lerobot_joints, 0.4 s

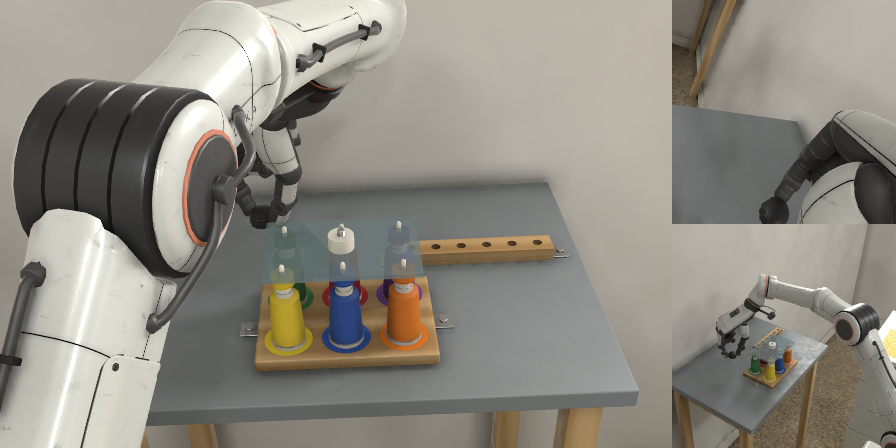R joints 16 38 65 15 80 -105, 757 -62 90, 1 0 -100, 58 81 1, 11, tips 21 43 177, 22 90 178, 10 62 92, -14 58 82, -30 58 74. Torso joints 342. Camera -87 -207 627, 83 6 -55, 4 -100 -5
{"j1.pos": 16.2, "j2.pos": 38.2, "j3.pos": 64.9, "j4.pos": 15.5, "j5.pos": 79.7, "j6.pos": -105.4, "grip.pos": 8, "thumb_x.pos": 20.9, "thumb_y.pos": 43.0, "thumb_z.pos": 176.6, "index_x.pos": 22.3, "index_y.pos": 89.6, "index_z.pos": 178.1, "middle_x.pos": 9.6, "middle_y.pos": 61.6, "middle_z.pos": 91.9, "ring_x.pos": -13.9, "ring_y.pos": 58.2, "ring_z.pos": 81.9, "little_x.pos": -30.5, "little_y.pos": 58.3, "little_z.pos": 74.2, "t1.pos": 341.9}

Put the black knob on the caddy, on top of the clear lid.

{"j1.pos": 20.7, "j2.pos": 28.3, "j3.pos": 70.0, "j4.pos": 12.7, "j5.pos": 83.6, "j6.pos": -101.9, "grip.pos": 0, "thumb_x.pos": 22.3, "thumb_y.pos": 54.4, "thumb_z.pos": 174.0, "index_x.pos": 23.6, "index_y.pos": 78.7, "index_z.pos": 175.3, "middle_x.pos": 9.6, "middle_y.pos": 63.1, "middle_z.pos": 89.5, "ring_x.pos": -14.4, "ring_y.pos": 59.7, "ring_z.pos": 79.5, "little_x.pos": -30.6, "little_y.pos": 59.6, "little_z.pos": 71.7, "t1.pos": 341.9}
